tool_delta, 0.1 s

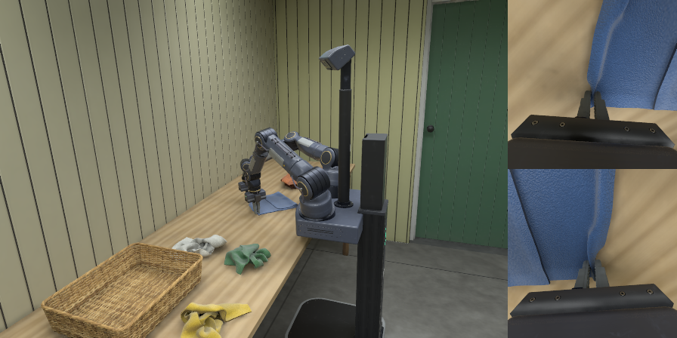R -66 796 2089, 4 100 3, -93 5 -37, 10. L -23 797 1904, 5 100 3, 93 -6 37, 7. Base. Camera 1612, -1 28 96, 100 5 0

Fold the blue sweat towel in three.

R499494502500500500495 L499506503500500500501 B500500500
